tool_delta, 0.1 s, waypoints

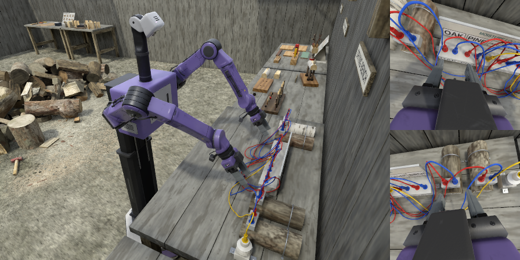R 192 703 740, 58 78 -23, -36 0 -93, 54. L 390 736 1146, 57 78 -25, -40 0 -92, 54. Base. Camera 883, -1 53 85, 100 2 0

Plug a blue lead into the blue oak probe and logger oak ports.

R485497447500499500505 L485498447500499500505 B500500500
